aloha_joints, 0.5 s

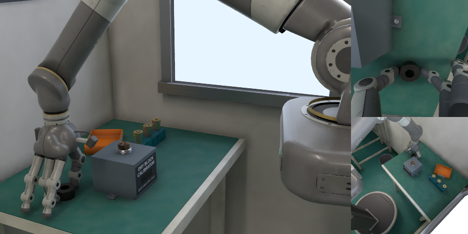R joints 13 56 6 85 -19 45 -97, 674 -96 873, 0 0 -100, 14 99 0, 54, tips 0 -40 176, 30 108 170, 0 37 178, -30 107 170. Torso joints 861. Camera 185 715 1377, 23 -91 -33, -97 -24 -2
[0.226, 0.980, 0.102, 1.485, -0.340, 0.791, -1.701, 0.35, 0.000, -0.040, 0.176, 0.030, 0.108, 0.170, 0.000, 0.037, 0.178, -0.030, 0.107, 0.170, 0.861]

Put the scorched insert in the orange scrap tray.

[0.231, 0.909, 0.110, 1.506, -0.351, 0.850, -1.722, 0.38, 0.000, -0.042, 0.175, 0.030, 0.124, 0.158, 0.000, 0.038, 0.178, -0.030, 0.124, 0.157, 0.861]
